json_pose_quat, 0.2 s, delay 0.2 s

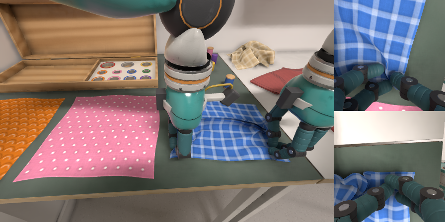R 357 -236 17, 0 -2 -100, -100 0 0, 0, tips 0 -3 145, 12 2 147, -12 15 145. L 364 -39 16, 0 1 -100, -100 -1 0, 2, tips 0 10 144, 12 -15 145, -12 -3 146. Base. Head -3 42. Camera 191 -4 265, 74 -4 -67, -5 -100 0
{"right": {"position": [0.357, -0.236, 0.017], "rotation": [0.004, 0.706, -0.708, 0.007], "gripper": 0.000, "thumb": [0.000, -0.003, 0.145], "index": [0.012, 0.002, 0.147], "middle": [-0.012, 0.015, 0.145]}, "left": {"position": [0.364, -0.039, 0.016], "rotation": [0.004, -0.711, 0.704, 0.002], "gripper": 0.002, "thumb": [0.000, 0.010, 0.144], "index": [0.012, -0.015, 0.145], "middle": [-0.012, -0.003, 0.146]}, "base": [0.000, 0.000, 0.000], "head": [-0.053, 0.733]}

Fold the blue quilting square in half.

{"right": {"position": [0.357, -0.236, 0.032], "thumb": [0.000, 0.003, 0.142], "index": [0.012, -0.004, 0.144]}, "left": {"position": [0.364, -0.039, 0.031], "rotation": [0.005, -0.711, 0.703, 0.002], "gripper": 0.000, "thumb": [0.000, 0.005, 0.142], "middle": [-0.012, 0.000, 0.144]}}
